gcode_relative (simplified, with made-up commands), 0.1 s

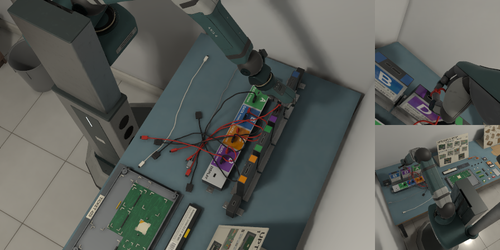R 165 -635 168, 6 0 -100, 6 -100 0, 0, tips 17 36 107, 19 53 110, 6 45 63. Base. Camera -540 -817 1431, 34 29 -89, 53 -85 -7

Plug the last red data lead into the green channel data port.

G91 G1 X0.2 Y4.6 Z8.7 A0.0 B0.0 C0.0 S0.6
